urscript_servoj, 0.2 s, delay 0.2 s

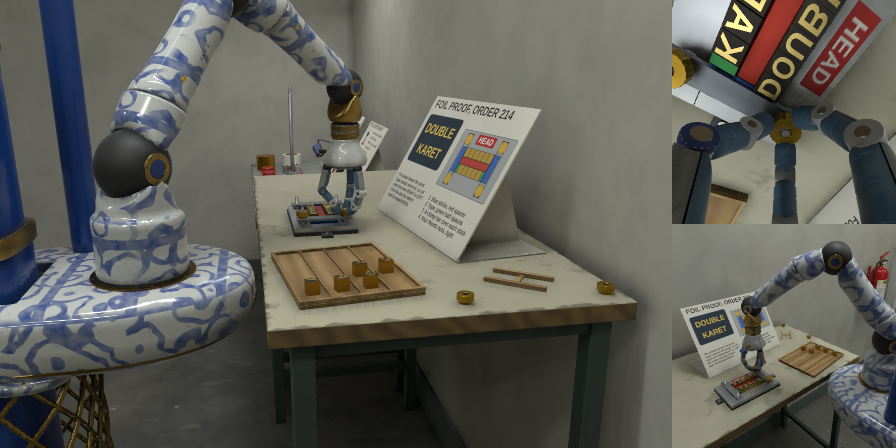R joints -50 33 -13 97 9 52 31, 428 312 48, -1 -1 -100, 100 5 -1, 18, tips 0 -17 146, 19 5 146, -12 8 145. Torso joints 506. Base. Camera 236 -938 359, 13 96 -26, 99 -14 -2
servoj([-0.8755, 0.5685, -0.2295, 1.6857, 0.1538, 0.9138, 0.5373])
rq_move(223)
set_thumb([0.000, -0.017, 0.146])
set_index([0.019, 0.005, 0.146])
set_middle([-0.012, 0.008, 0.145])
set_torso([0.506])
set_base([0.000, 0.000, 0.0000])

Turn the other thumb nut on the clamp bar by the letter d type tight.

servoj([-0.8640, 0.5672, -0.2162, 1.6869, 0.1483, 0.9116, 0.4968])
rq_move(250)
set_thumb([0.000, 0.006, 0.132])
set_index([-0.015, -0.005, 0.125])
set_middle([0.008, -0.011, 0.127])
set_base([0.000, 0.000, 0.0006])
